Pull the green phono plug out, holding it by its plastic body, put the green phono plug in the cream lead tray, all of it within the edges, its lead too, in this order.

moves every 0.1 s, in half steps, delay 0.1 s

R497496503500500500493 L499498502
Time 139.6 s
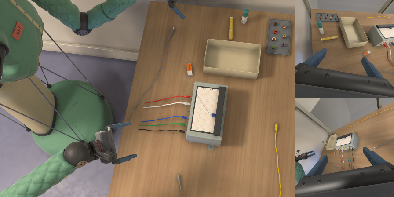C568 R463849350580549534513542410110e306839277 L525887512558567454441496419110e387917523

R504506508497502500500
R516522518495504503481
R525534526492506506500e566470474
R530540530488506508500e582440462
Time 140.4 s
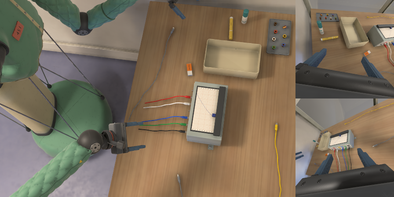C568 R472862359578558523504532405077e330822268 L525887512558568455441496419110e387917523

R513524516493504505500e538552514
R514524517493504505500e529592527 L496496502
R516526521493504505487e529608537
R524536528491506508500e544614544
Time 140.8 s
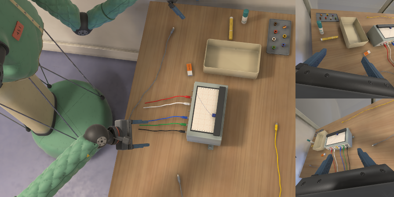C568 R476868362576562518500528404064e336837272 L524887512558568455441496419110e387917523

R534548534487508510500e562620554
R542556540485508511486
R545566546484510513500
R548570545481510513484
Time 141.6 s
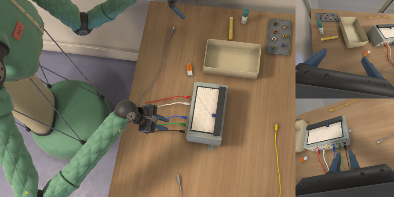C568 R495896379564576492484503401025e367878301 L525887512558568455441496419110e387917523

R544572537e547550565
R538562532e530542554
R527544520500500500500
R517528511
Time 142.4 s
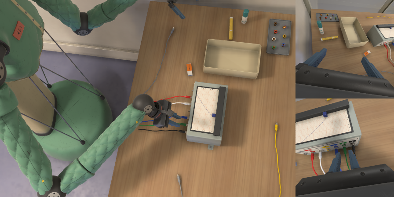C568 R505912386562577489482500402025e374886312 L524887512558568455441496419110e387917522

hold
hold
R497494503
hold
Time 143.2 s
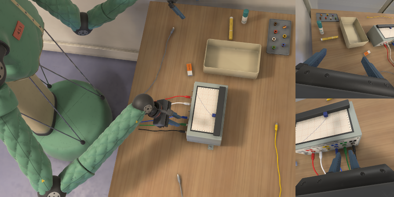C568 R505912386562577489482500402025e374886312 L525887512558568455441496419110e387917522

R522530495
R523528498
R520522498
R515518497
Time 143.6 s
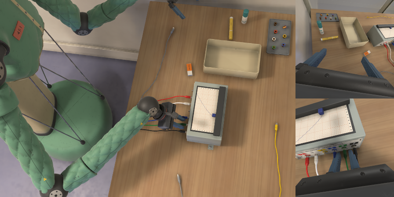C568 R510919385562578488481500402025e376888315 L525887512558568455441496419110e387917522

R508508499
hold
hold
R497496503500500500475
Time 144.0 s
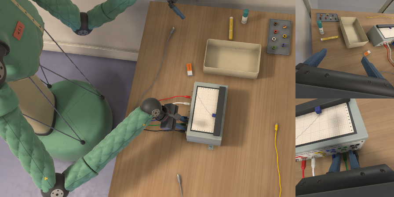C568 R512920384562578488482500402025e377888315 L525887512558568455441496419110e387917522

hold
hold
hold
hold
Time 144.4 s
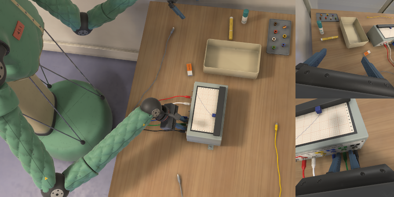C568 R512920385562578488482500402019e377888315 L525887512558568455441496419110e387917522

hold
hold
hold
hold
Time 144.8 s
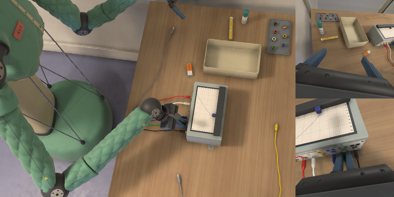C568 R512920385562578488481500402010e377888315 L525887512558568455441496419110e387917522

hold
R493496502
R486496504
R478496505e491506505
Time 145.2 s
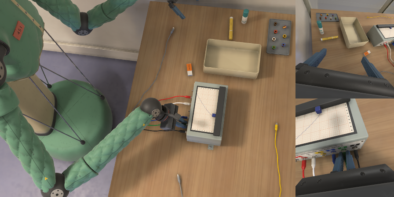C568 R511921385562577488482500402010e376888315 L525887512558568455441496419110e387917522

R471496507500500500500
R464496509
R468496507
R483498504
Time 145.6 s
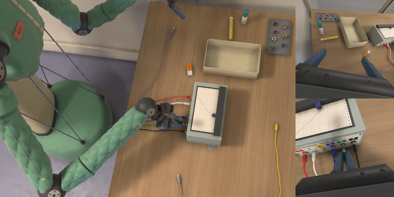C568 R505920386563577488481500402010e372888314 L524887512558567454441496419110e386917522

hold
hold
hold
R497474500
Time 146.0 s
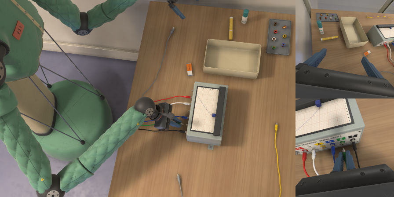C568 R505921386562577488481500402010e372889314 L525887512558568455441496419110e387916522

R496450502
R499424504
R505408507e537488500
R514396514e550488508
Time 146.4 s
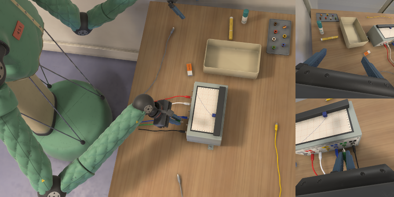C568 R506907386563577489482500402010e376885312 L524887512558568455441496419110e387917522

R521396525e564490520
R534400537500498500500e576490530
R545408546500496500500e586490541
R555418556500496500500e593490552
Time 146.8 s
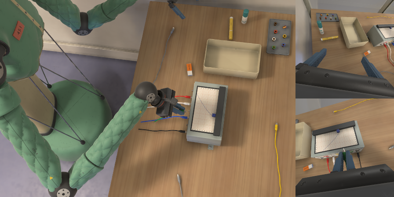C568 R513887393562577489483500401010e390883317 L525887512558568455441496419110e387917523

R559428563500496500500e596490560
R567436569500494500500e597490568
R570444569500494500500e593486570
R570454572498494499500e587484570
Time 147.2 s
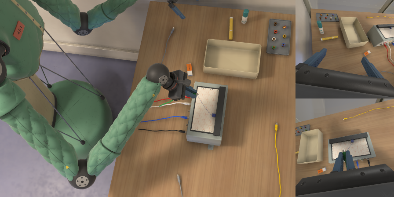C568 R527874406562578492486500401010e409881330 L525887512558568455441496419110e387917522

R572460573e583482575
R576468577501494498500e581482578
R576478577501494498500e573480577
R577488580500494500500e571478580
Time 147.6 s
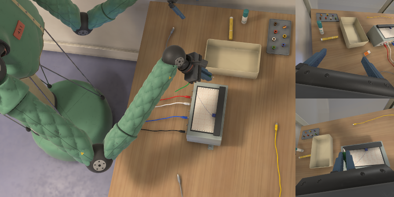C568 R543868422563578494490500400010e425877345 L525887512558568455441496419110e387917522

R578492581500494500500e566476584
R578500578500494500500e561476583
R578506578500494497500e556476583
R576508577500494497500e553472583
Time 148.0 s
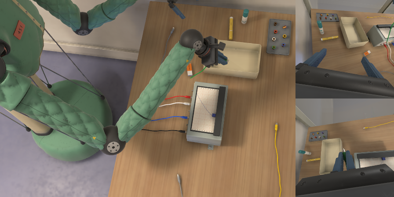C568 R560868438563578496494500400010e438872361 L525887513558568454441496419110e387917522

R576508577501494498500e550470586
R576508574501494498500
R578508576501494498500
R568506568
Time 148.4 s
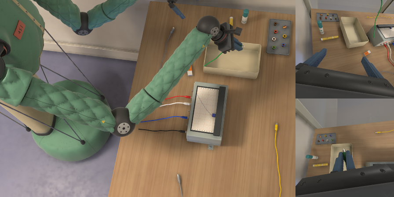C568 R577871455563578499499500400010e448864379 L525887513558568454441496419110e386917522

R555506556500496500500
R540504539
R526500525501498498500
R512500510501498498500
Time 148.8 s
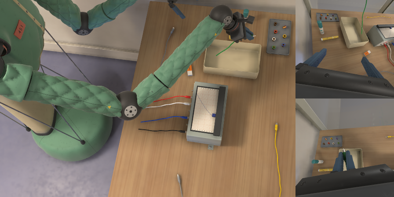C568 R587872465563578500501500400010e454858389 L525887513558567454441496419110e386917522

hold
hold
hold
hold
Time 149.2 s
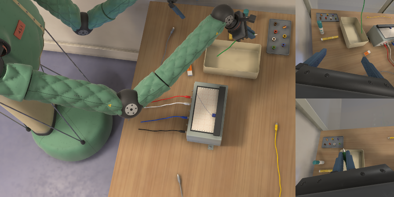C568 R587872465563578501501500400010e454858390 L525887513558567454441496419110e386917522

hold
R497496497
R497496495
hold
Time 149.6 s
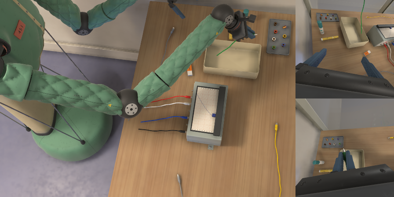C568 R587872465563578501501500400010e454858390 L525887513558567454441496419110e386917522

hold
hold
R498500499
R498516499499500502500
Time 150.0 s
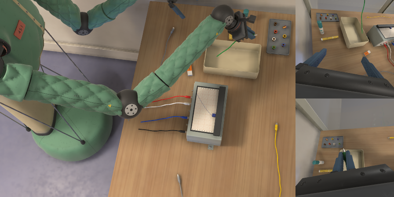C568 R587872465563578501501500400010e454858389 L525887513558567454441496419110e386917522

R501536498499500504500
R504558498500500506500
R507576498501500508500
R508588499501500508500
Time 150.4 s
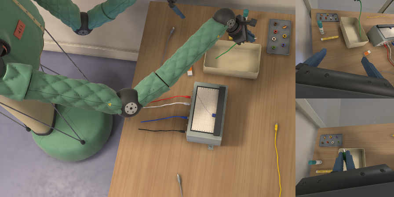C568 R588882465560580500501500400010e453859391 L525887513558567454441496419110e386917522

R510588498501500508500e501502548
R508592496501500511500e502498554
R507590498501500511500
R507582498499500510500
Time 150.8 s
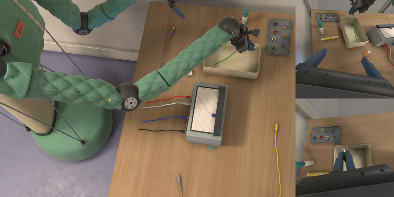C568 R591904465553585501501500400010e452861399 L525887513558567454441496419110e386917522

R506574500501500508500
R505564497499500507500
R503560497499500507500
R501548496499500507500
